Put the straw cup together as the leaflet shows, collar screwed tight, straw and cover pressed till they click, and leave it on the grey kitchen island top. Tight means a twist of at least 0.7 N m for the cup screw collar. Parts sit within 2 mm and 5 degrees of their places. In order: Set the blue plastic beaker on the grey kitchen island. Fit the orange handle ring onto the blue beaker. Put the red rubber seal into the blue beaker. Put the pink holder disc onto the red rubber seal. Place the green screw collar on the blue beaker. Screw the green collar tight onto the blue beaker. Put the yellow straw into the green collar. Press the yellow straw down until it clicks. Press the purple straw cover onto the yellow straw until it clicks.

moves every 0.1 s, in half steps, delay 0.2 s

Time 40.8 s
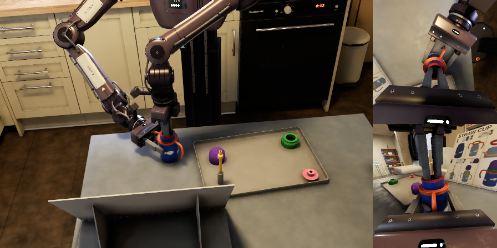C539 R473729500577509436436500423061e383671588 L471717502500600500529500596013e532611528

hold
hold
hold
hold
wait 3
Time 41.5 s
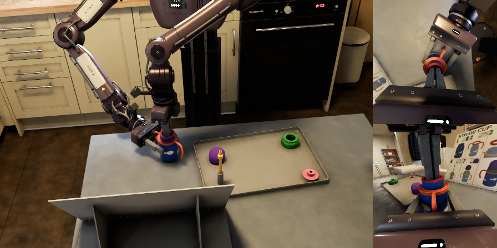C539 R473729500577509436436500423061e383671588 L471717502500600500529500596003e532611528

L503488503
L503478503500498500500
L511470500500494500500
L523466497500488500500
L542468491498480501500
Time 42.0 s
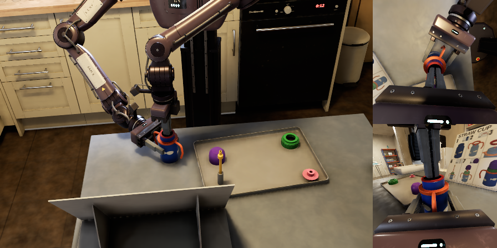C539 R473729500577509436436500423061e383671588 L471714502500600500528500596003e533609529

L560478488500472500539e551486498
L578494485501462502500e561496496
L590508482500454500500e571510494
L597516479500450500500e572516496
